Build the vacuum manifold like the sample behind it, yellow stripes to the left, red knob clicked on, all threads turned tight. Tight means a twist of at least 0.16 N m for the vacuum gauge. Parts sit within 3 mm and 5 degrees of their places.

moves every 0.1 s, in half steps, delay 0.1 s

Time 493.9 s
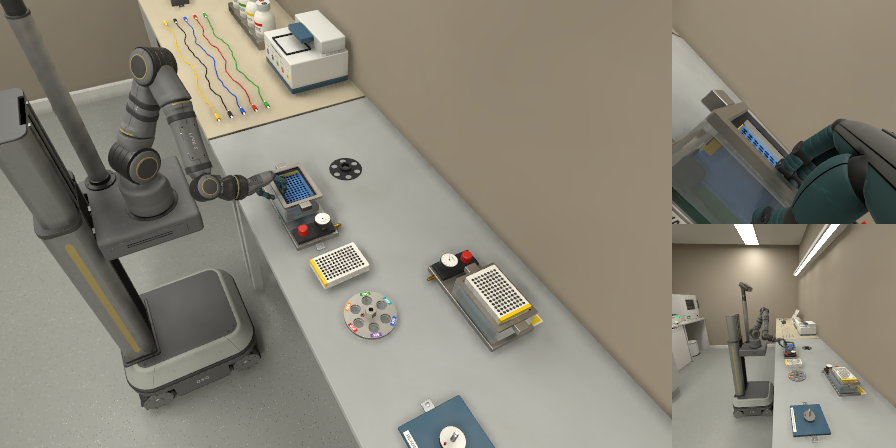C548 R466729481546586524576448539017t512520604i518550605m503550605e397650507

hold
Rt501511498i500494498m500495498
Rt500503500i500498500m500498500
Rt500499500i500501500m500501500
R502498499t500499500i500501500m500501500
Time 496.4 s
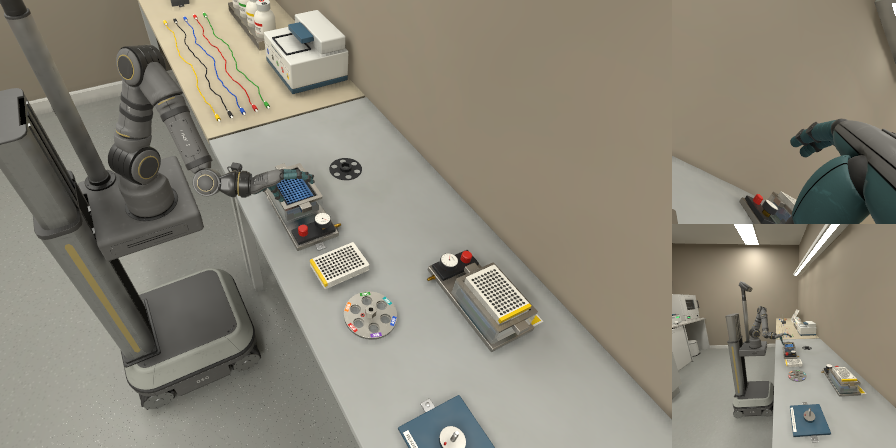C548 R485708458576565505565427478081t513479598i518599599m503600599e394648505

R587508402533576541500
R573512416536562544500
R557518435533548541500
R541522450530534533500
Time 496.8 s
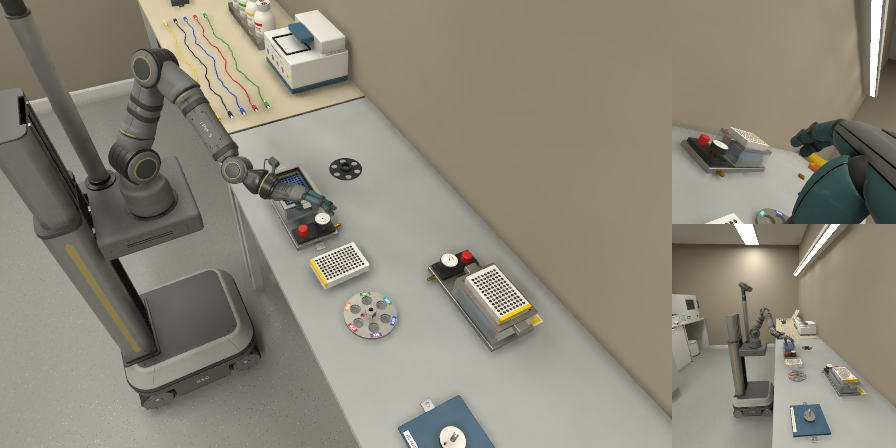C548 R498710442559580491562448441081t513479598i518599599m503600599e400650503

R537522456527530530500
R535520457528528528500
R540538453533530530500
R542566447543530533500
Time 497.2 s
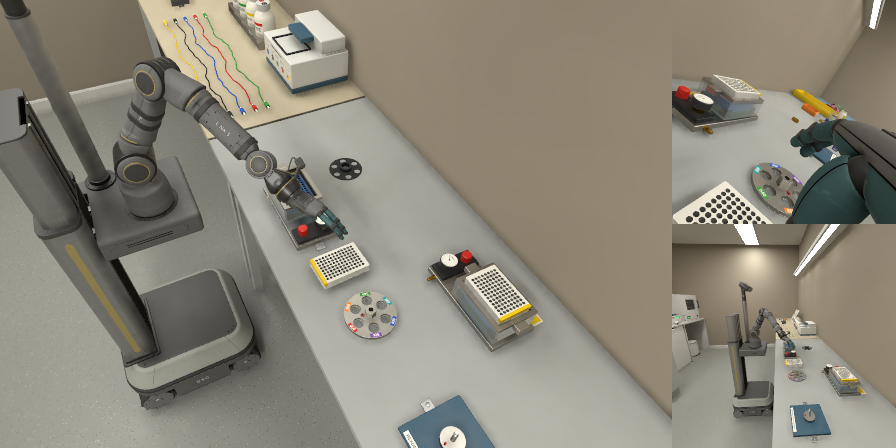C548 R503714434542591496557470423081t513479598i518599599m503600599e404651488

R536588454543526528500
R526590468533518519500
R513570484518510508500
R504548494
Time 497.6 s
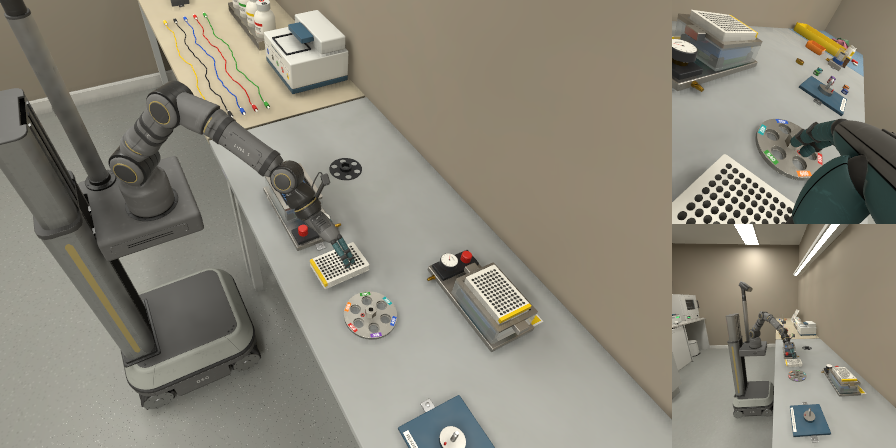C548 R509728428528595511548496412081t513479598i518599599m503600599e415660477

R499526498
R500512500
hold
hold
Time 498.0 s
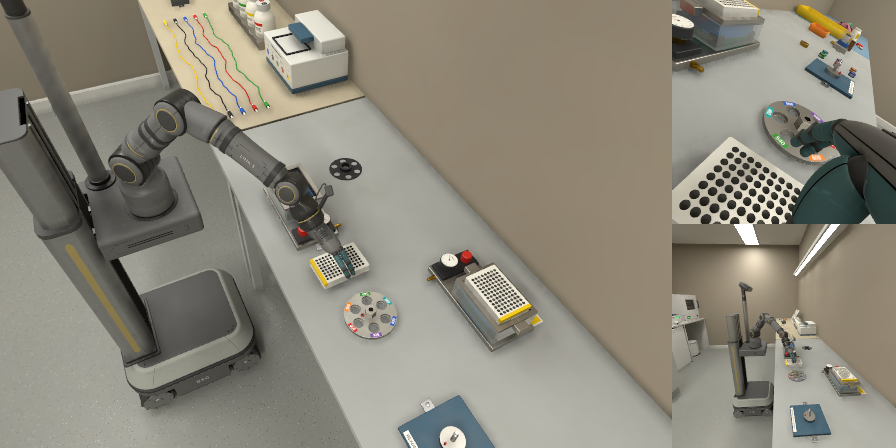C548 R509733427528595513547498412081t513479598i518599599m503600599e416661476

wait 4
R499498503
hold
hold
R500500500
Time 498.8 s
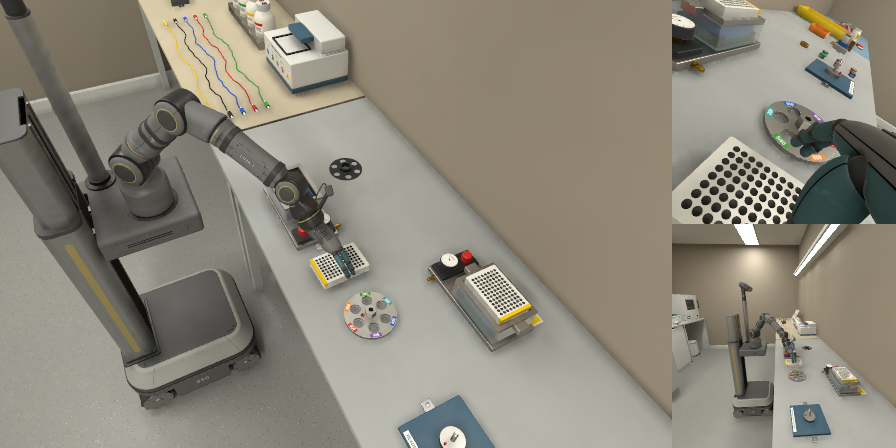C548 R509733428528595512547498412081t513479598i518599599m503600599e416661477

hold
R500500500
Rt500501501i500497502m500498501
R500506500t500505502i500495502m500495503
R500516500i500495502
R500526500m501500500
R501530502t500498499i500501500m500500501
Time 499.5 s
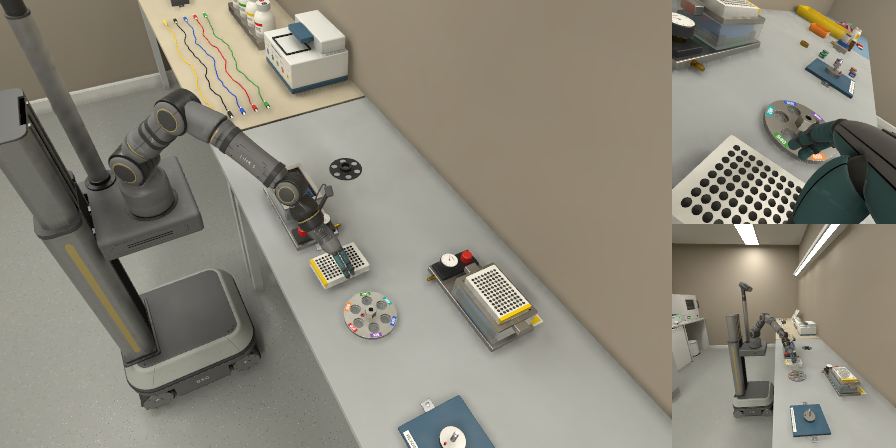C548 R509734427528595512547498412081t513483600i518594601m503596602e416661477

R501526502t500500501i500502499
R500518500t500503501i500498501m500497501
R502510499t500502501i500499501m500498501
hold
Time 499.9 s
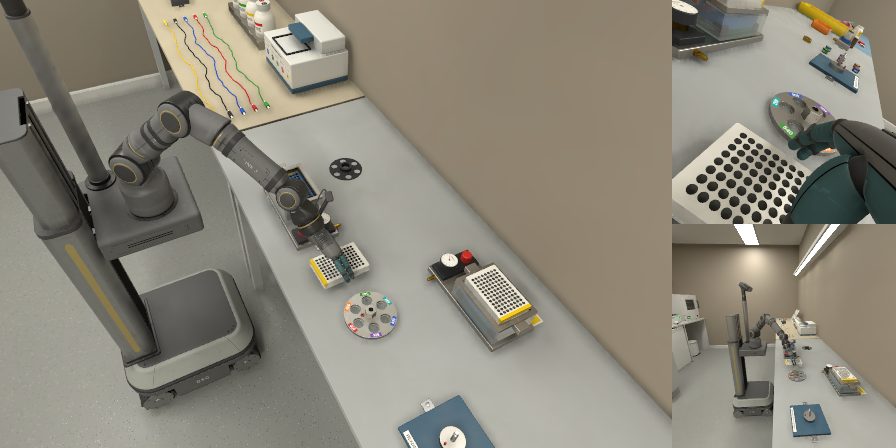C548 R509738428528595512547498412081t512485601i518594601m503595602e418663477

hold
R500500500
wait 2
Rt500504503i500494503m500495503
R500500500502502499500m500494503
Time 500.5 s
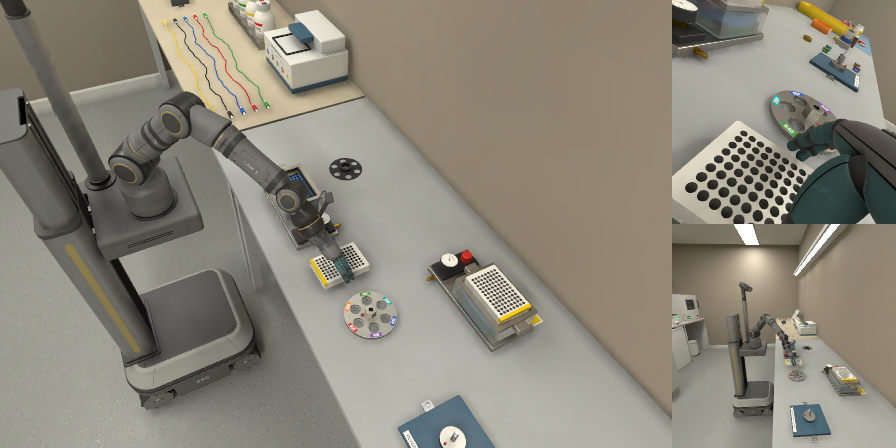C548 R509739427528595512547498412081t512485601i518594602m503595603e418663477

Rt500505503i500494503m500494502
Rt500507503i500495502m500494501
Ri500496501m500495500
Rt501500500i500501500m500495500
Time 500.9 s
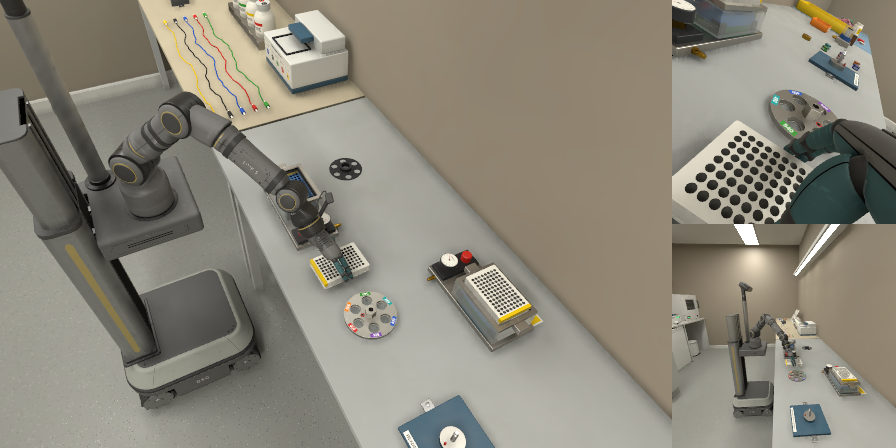C548 R509739427529595513546498411081t512489603i518589604m503588605e418663476

Rt500504502i500498501m500499500
Rt500511503i500495502m500498500
Rt500519504i499489503m500496501
Rt500519504i499488503m500494501
R500500500t500519503i499487503m500492500
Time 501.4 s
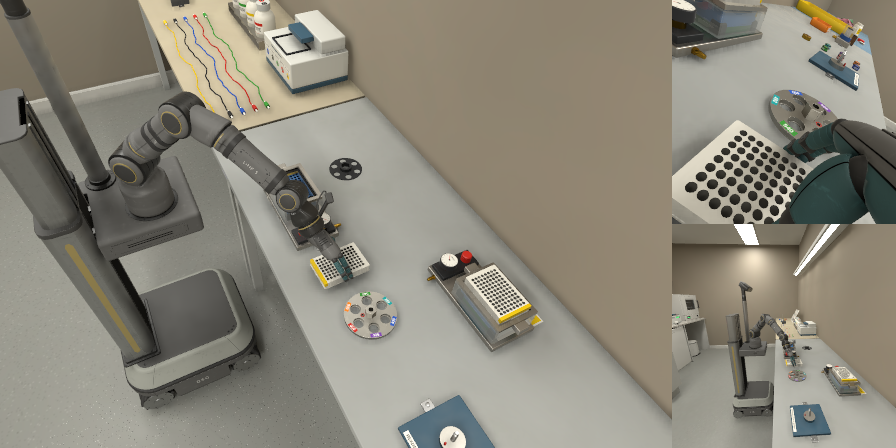C548 R509739427529595513546498411081t513492604i518588605m503587605e418663476

hold
R500496500m500492500
R500488500t499519503
R499470503498502501500
R497450508500506500500
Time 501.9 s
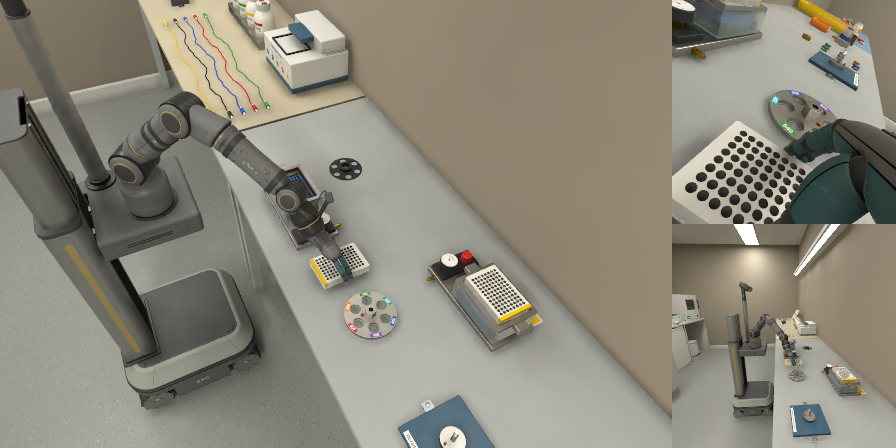C548 R509738427528595513546498411081t512492604i518587605m503586605e417662477

R490428523500516500500
R477410541500530500500
R466406567500548500500
R455414588498566501500
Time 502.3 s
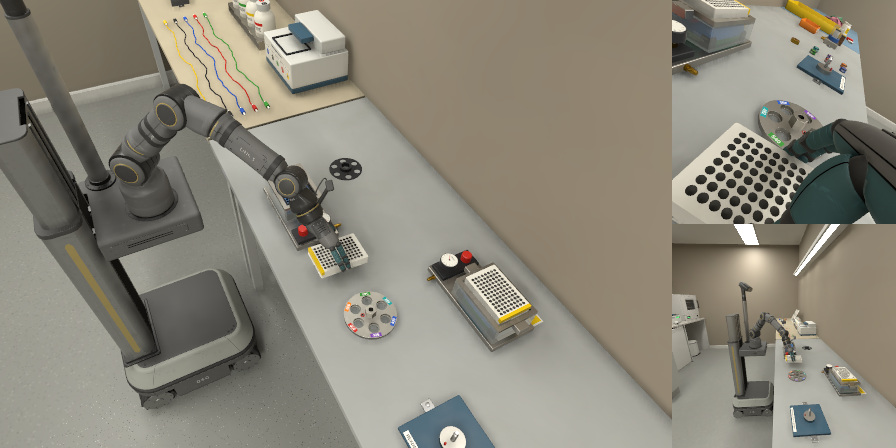C548 R506726431530595510536498407081t512492604i518587605m503586605e413657484

R444434605500580500500
R439454614498588501500
R436474617498592501500
R437488621498594501500
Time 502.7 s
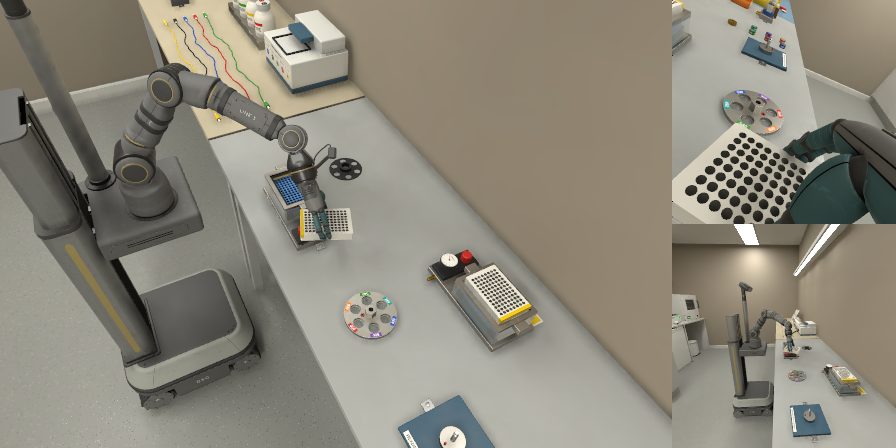C548 R497716448531595497493499400081t512492604i518587605m503586605e409654499

R437496621498594501500
R438498623498594501500
R438500618498590501500
R441500615499586503500
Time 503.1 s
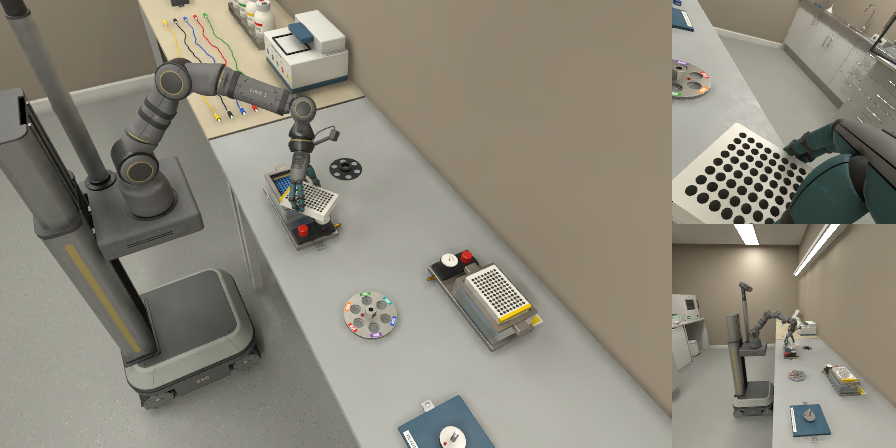C548 R487714467526595480443498418081t512492604i518587605m503586605e411659508

R449504601501576502500e526532524
R459508582501562502500e523528515
R470514556501544502500e518520508
R482520532501528502500
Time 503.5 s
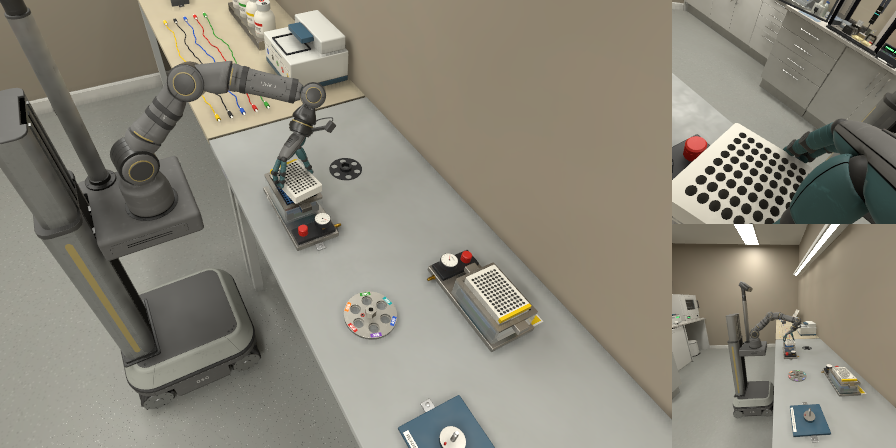C548 R478715483515595472415498448081t512492604i518587605m503586605e415664512

R491520516
hold
R500506500500502500500
hold
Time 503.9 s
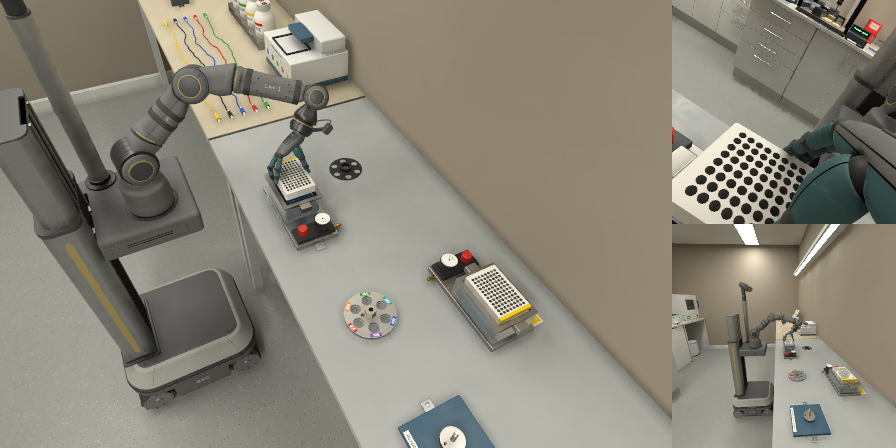C548 R476718486512595471410498456081t512492604i518587605m503586605e416665512

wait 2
R500498500
hold
R500500500
R502502499499502498500
R502506499499502496500
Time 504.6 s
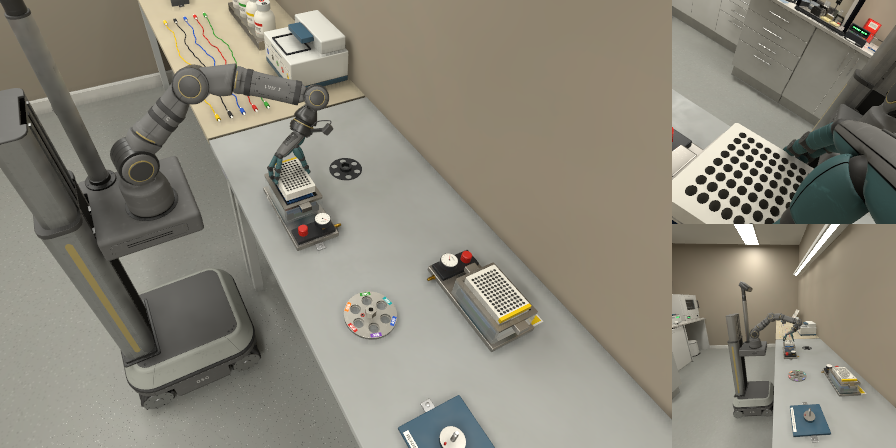C548 R476718486512595470410498456081t512492604i518587605m503586605e416665512

R502508499
R500510500
R500512500
R500514500t501518503i500489503m501492501
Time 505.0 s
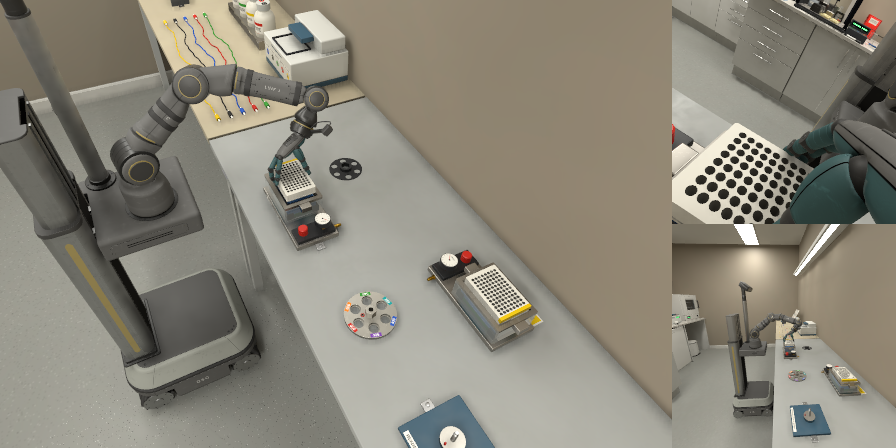C548 R477720486513594470410499457081t512492604i518587605m503586605e416665513

R500514500
R500514500
R500514500
R499514498
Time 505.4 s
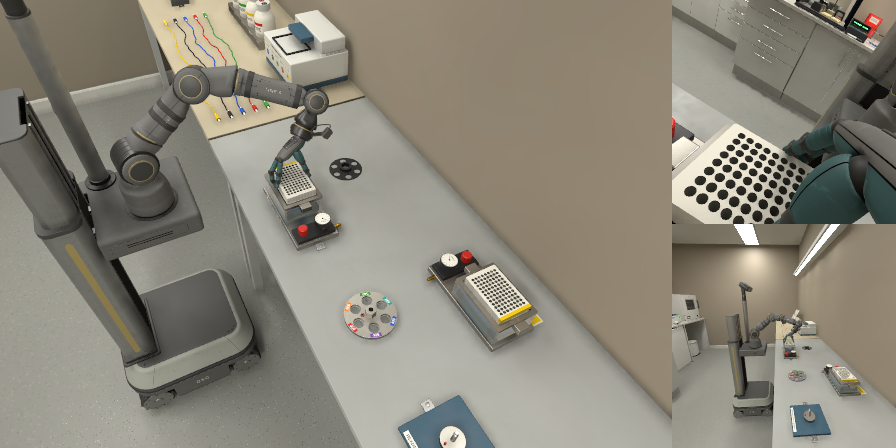C548 R477722486513594470410499457081t512492604i518587605m504586606e416666513

R499512498
hold
R502504499
hold
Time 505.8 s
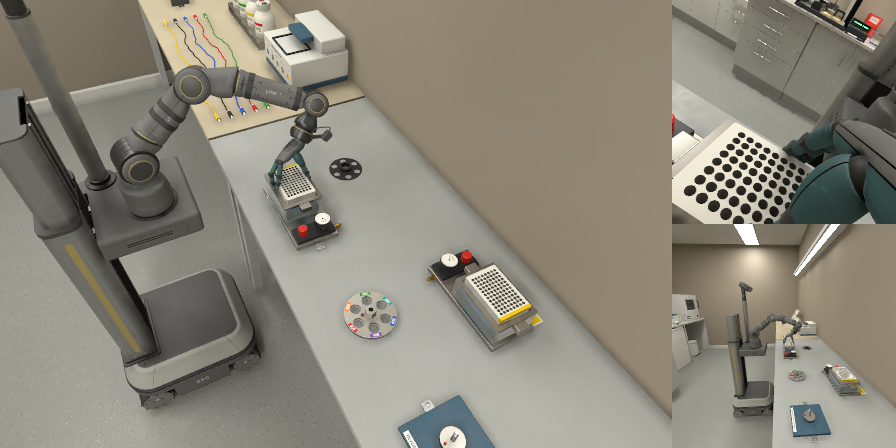C548 R476724486513594469410499457081t512491604i518587605m504586605e416666513

hold
Rt501516503i499491502m499493501
Rt500506501i500496501m500497500
Rt500499500i500501500m500501500
R502502499
